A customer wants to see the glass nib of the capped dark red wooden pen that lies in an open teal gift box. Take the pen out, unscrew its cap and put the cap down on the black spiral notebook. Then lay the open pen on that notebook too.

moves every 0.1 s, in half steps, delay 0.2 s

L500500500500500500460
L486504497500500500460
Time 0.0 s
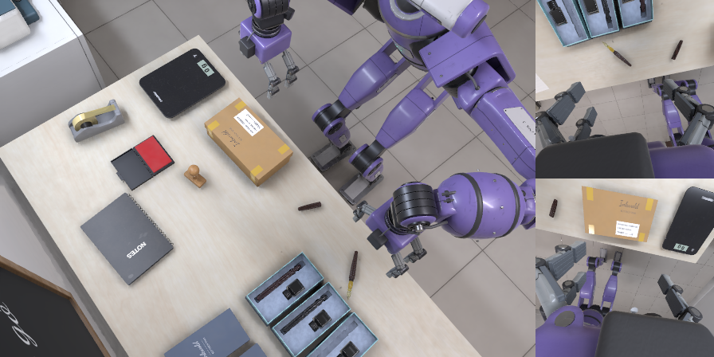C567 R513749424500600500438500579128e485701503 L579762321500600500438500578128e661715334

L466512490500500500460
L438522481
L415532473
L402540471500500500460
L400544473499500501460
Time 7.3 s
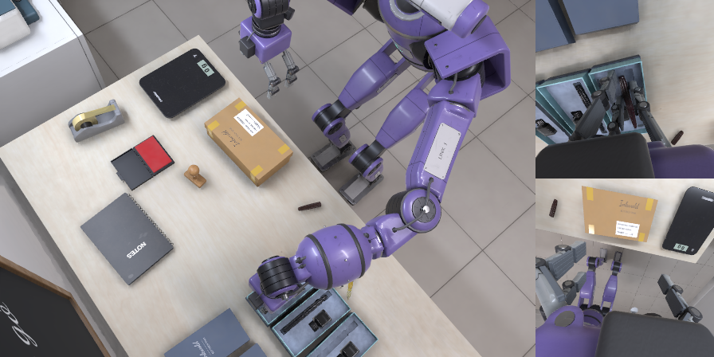C567 R513749424500600500438500579128e485702503 L521807297500600500438500579014e596748334

hold
hold
hold
R500498497495500494460 L499490499
R500496492488498487460 L499478499
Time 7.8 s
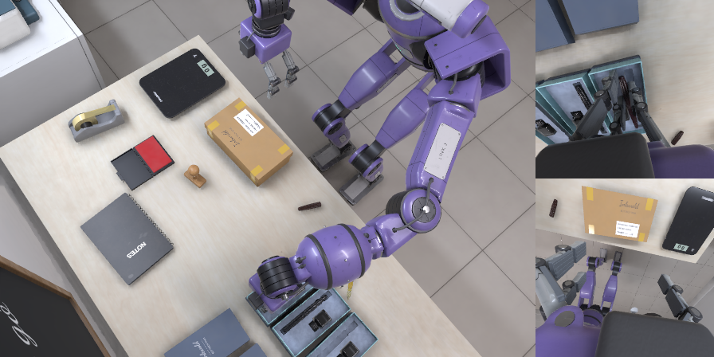C567 R513749424500600500438500579128e485702503 L521807297500600500438500579013e596748334

R498490483478496479460 L500464500e502476496
R497486473473496474500 L500452503
R495482466471496472460 L501434504503500503500
R493478460471496472460 L501420507508500509500
R494476456470498471460 L501406513521498519500
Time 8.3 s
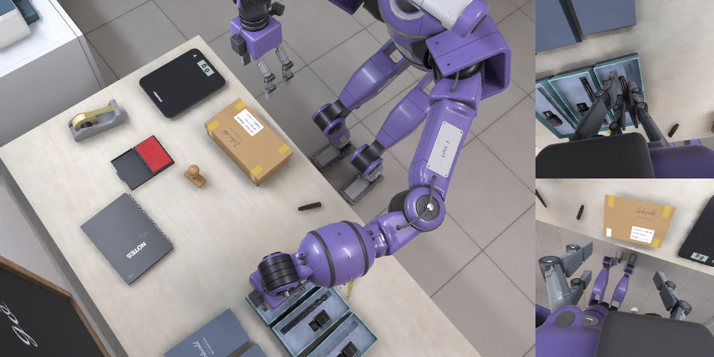C567 R512747420517597483438524575104e485705510 L521798297500600500438500579013e596744334

R496474455470498471460 L501398518530496529500
R496474452471496472466e498514510 L501398521534496534500
R495472450471496472500 L501406524537496534500
R495472447470496471500 L501412524537496534500
R496472446470496471500 L501414524536496535500e536498491
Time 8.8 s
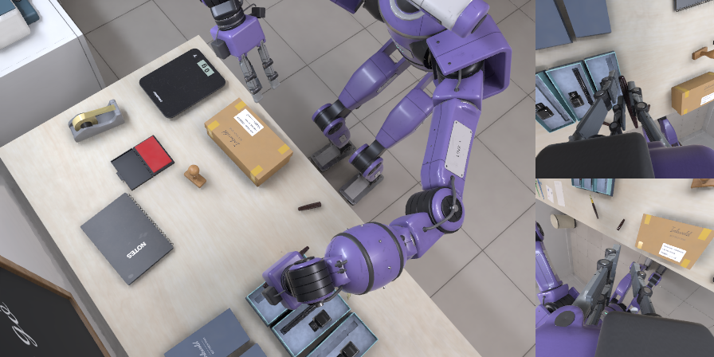C567 R510739406545579458448562559028e484711514 L521770302474593525441464572013e605736330

R498470445470496471500 L501418524537498537500e534502493
R496468443470498471500 L501420524537498537500e533508494
R498468442471498472500 L501422524536496535500
R499468441471496472500 L502422523536496535500
R502466438470496471500 L502426523538496535500
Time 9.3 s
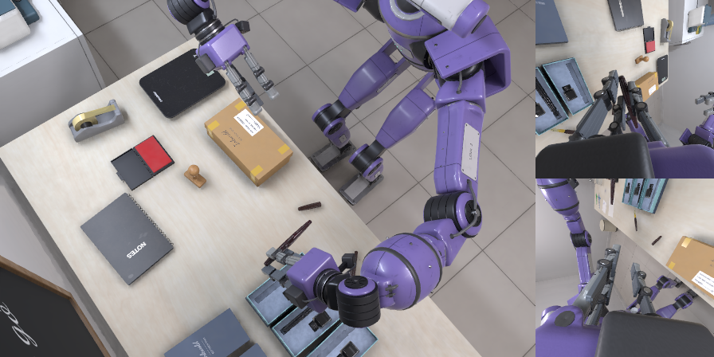C567 R509731392563553442465585540028e482718510 L521749308448570548455429554013e613737328

R502466435470496471500 L501430521538498535500
R505466432470496471500 L501430521537498537500
R508466430470496471500e498554436 L502432520536496535500
R514462424470498471500e503562421 L502436520536496535500
R520460419471498472500e513584406 L501440518537496537500
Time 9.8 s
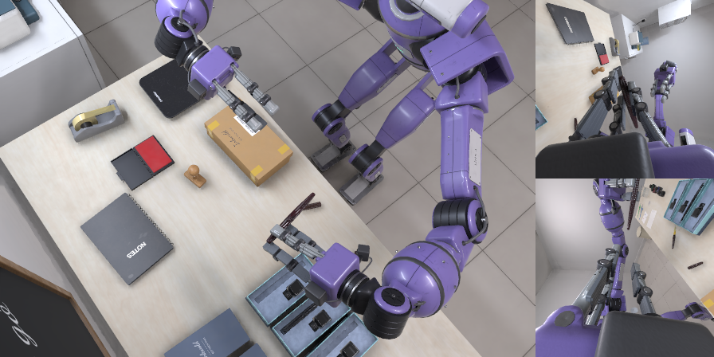C567 R510722374575517436489599513028e479731496 L522729314429531563481405525013e620744328

R528464413478498479500e522574397 L501444516537496537500
R535468415486498485500e523538405 L502450514536498535500
R543474432493500493500e518508428 L502460511532498531500e491568520
R546484449e513496452 L503474509526496525500e481568523
R544488459e511492465 L501484504519498520500
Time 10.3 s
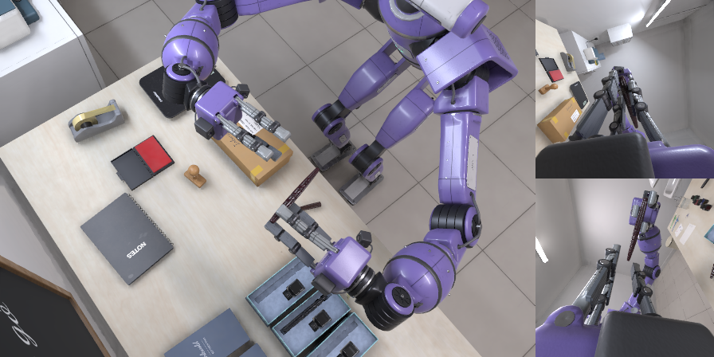C567 R518712351577489437508599493028e484747468 L522712319424483563515402491013e624763331

R541492465e510494469 L500494500514500515500
R538496470500500500500e508496476
R530496477e508498482
R523496484e506496486
R516498488
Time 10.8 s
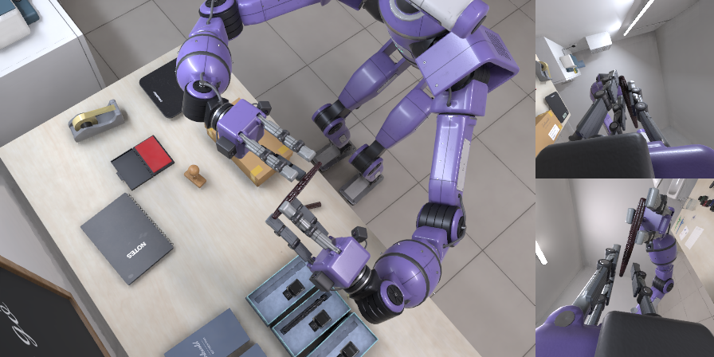C567 R528710341577489437508599492028e487746459 L523710320426469560525405481013e621770335

R509500495
L500500500
hold
hold
hold
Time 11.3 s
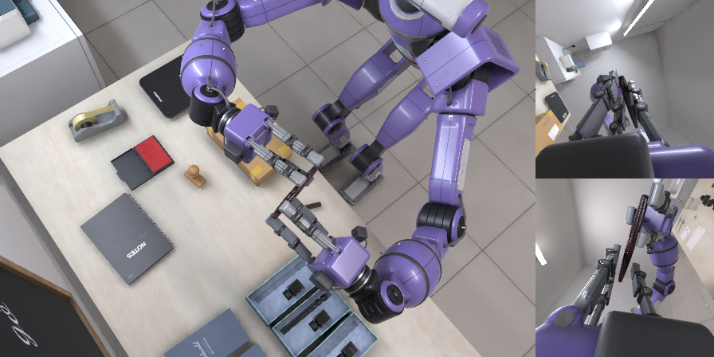C567 R530709340577489437508599492028e487745458 L523710320426469560525405481013e621770335

R501500499500500500480
hold
hold
hold
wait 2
R499502501501500501500 L499502501
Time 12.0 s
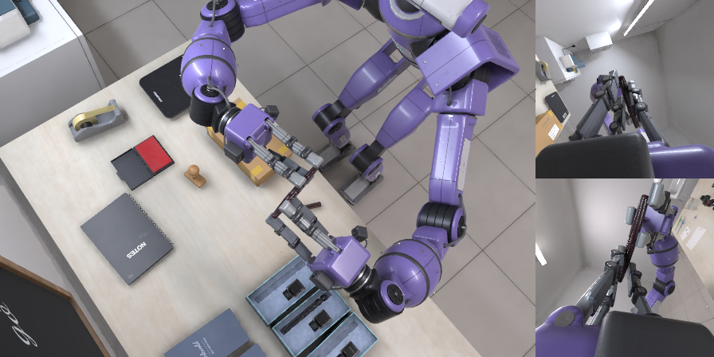C567 R530709340577489437508599492012e487745458 L523710320426469560525405481013e621770335

R497510506508500509500 L498512507496500493500
R494522511515500519500 L495524513489500485500
R494534520524500532500 L494536522481500477500
R491544525531498539500 L491546528474500469500
R491548525535498544500 L489552529471502466500
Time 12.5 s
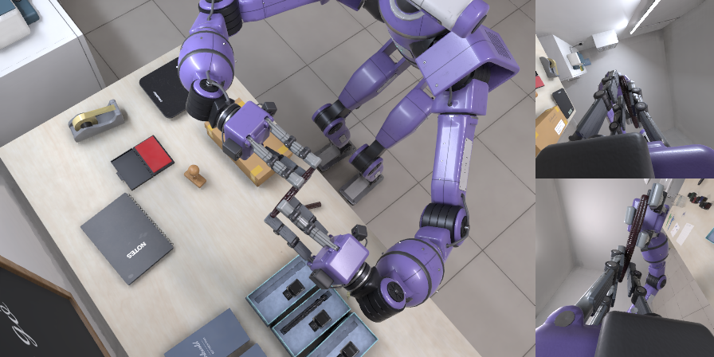C567 R530713342578501437499600500012e486741460 L522714322424477561518403486013e622769334

R491548525537498545500e503408506 L489552529471502466500
R491548525535498546500 L488552531471502466500
R491548525535498546500 L488552531471502464500
R492550524535498546500 L488554531471502464500
R494550522534498545500 L488554531471500466500
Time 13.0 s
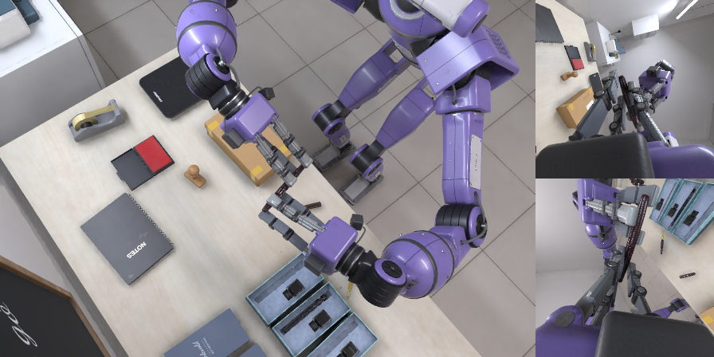C567 R527727350565556449456583535012e486715463 L519729330425521563484402514013e628757330

R494550522534498545500 L488554531473500468500
R494548522534498545500e532444464 L488554531474502467500
R494550522535498544500e538444459 L488554531473502465500
R494550520534498542500e538458456 L486552529473500468500
R494540517526498536500 L488542525478500474500
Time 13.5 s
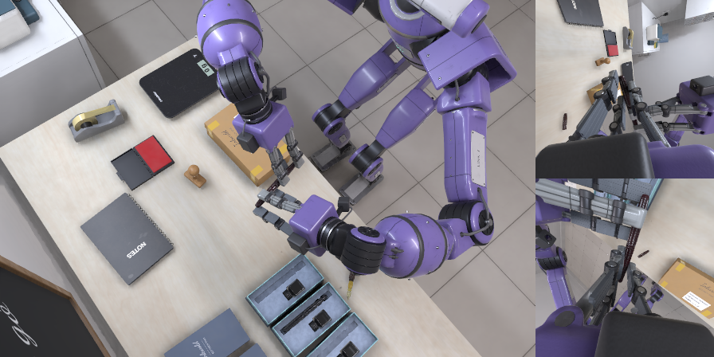C567 R525740356538588473431547555012e492703456 L516742337436554555459416535013e626749328

R497528511519498526500 L492532518485500481500
R497514506509498513500 L497518511492500491500
hold
hold
L500502503500502500500
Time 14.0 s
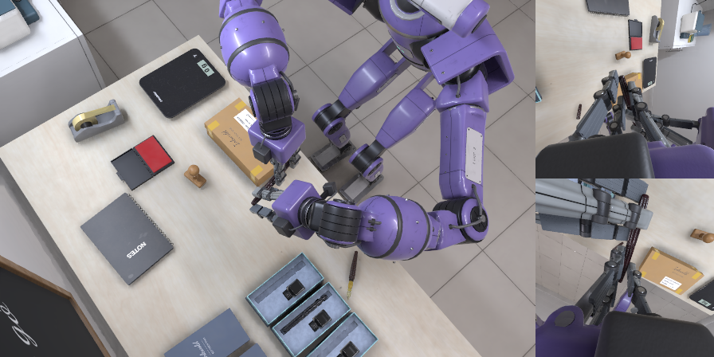C567 R524749360516598491422518560012e499696448 L513750342448572545445431547013e620744328

hold
R500498497 L499502501500502500514
R500496497499500501500
hold
hold
L501502501
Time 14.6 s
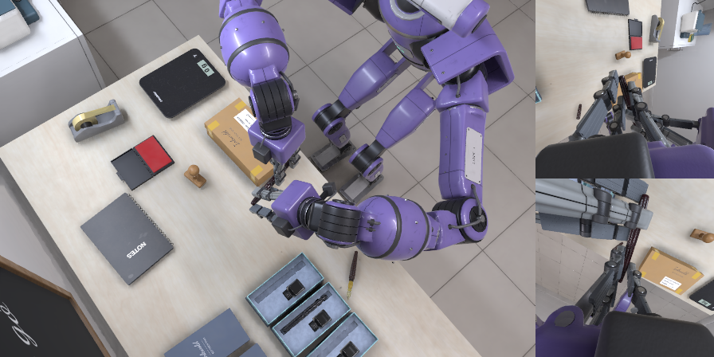C567 R524749360516598491422518560012e499696448 L513750342448572545445431547013e619744328

hold
R501498499497500497500 L500496497501500501500
R502486493491500487500 L503484492507498510500
R503468486480500472500 L508468482516498520500
R508448476465502456500 L514448471527500532500
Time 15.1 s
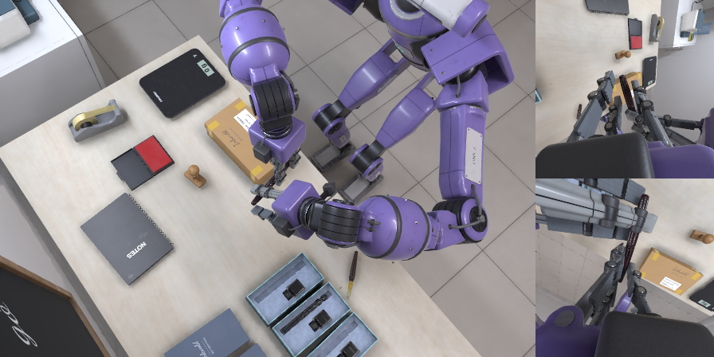C567 R524748359517598489422520560012e498696449 L514750342447571546446430546027e621745328

R510434469455502443500e454552556 L517434462534500542500e538534503
R508430468450502437500e456566552 L517428460538498547500e532542505
R508428465448502436500e460580543 L516426458538498547500
R510428464448502436500 L516428458538498547500
R511430462448502436500 L516426458539498548500
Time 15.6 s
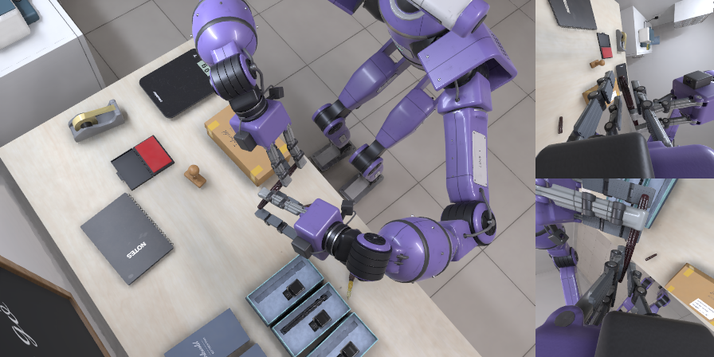C567 R526734353552575460441566546012e489707459 L517736334429539559471408526027e628752328

R514432462448502436500 L514426459539498548500
R513434464450502437500 L514430462537498545500
R510446469459502448500 L512444469530498538500
R508462476470502462500 L509460478523500528500
R506478489484502480500e510540488 L505478487514500515500
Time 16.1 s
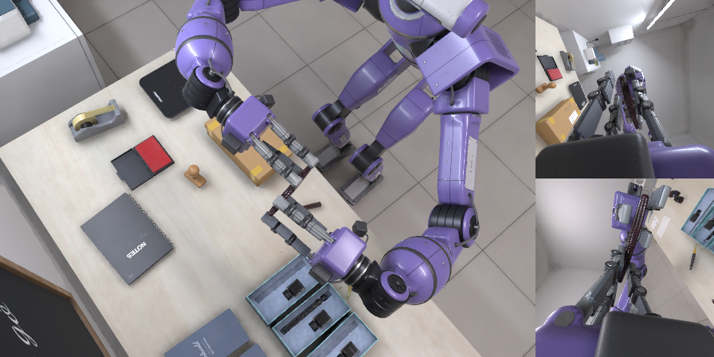C567 R529713342578505437495600502012e486740460 L522714322423481561516402489027e624768334

Re501510499
R501498501499500499500 L500498503500500503500
hold
hold
L500500500500500500480
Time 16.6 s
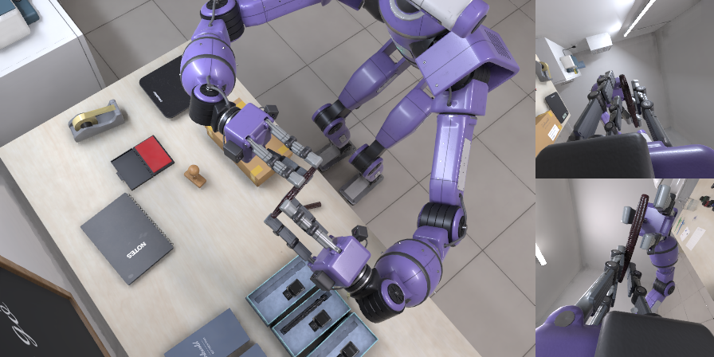C567 R530709340577489437508599492012e487745458 L523710320426469559525405481027e621771335

hold
hold
hold
hold
hold
